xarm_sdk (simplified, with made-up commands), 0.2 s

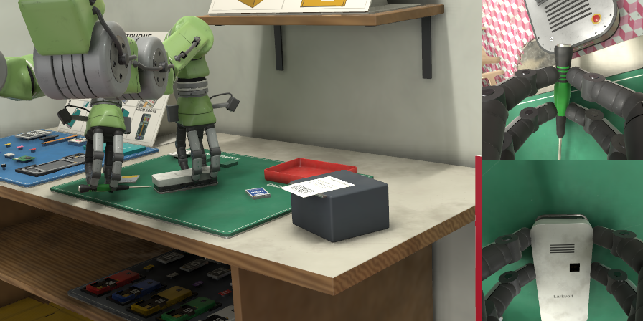R 554 88 857, -1 0 -100, -42 -91 0, 46, tips 18 -31 146, 18 31 146, -18 31 146, -18 -31 146. L 377 161 863, -39 -29 -87, 31 85 -42, 5, tips 18 10 146, 18 -11 146, -18 -11 146, -18 10 145. Base. Camera -464 -1050 1245, 69 69 -24, 69 -72 -7
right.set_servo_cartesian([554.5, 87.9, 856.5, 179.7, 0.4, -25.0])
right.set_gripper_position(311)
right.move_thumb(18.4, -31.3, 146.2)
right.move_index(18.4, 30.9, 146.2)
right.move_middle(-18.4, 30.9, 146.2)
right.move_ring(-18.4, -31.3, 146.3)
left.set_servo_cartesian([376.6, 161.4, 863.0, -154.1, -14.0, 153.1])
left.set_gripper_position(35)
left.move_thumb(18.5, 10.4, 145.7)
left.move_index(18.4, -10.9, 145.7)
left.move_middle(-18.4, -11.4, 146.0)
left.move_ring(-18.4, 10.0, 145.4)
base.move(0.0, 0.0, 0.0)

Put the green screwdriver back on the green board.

right.set_servo_cartesian([554.6, 87.9, 865.8, 179.7, 0.4, -25.0])
right.set_gripper_position(213)
right.move_thumb(18.4, -15.6, 142.4)
right.move_index(18.4, 7.7, 139.5)
right.move_middle(-18.4, 7.7, 139.5)
right.move_ring(-18.4, -8.4, 139.9)
left.set_servo_cartesian([373.0, 161.9, 865.0, -158.9, -12.7, 153.3])
left.set_gripper_position(0)
left.move_thumb(18.4, -3.9, 138.5)
left.move_index(18.4, 9.1, 135.7)
left.move_middle(-18.4, 7.7, 136.7)
left.move_ring(-18.4, -9.8, 135.3)
base.move(-0.1, 0.1, 0.0)
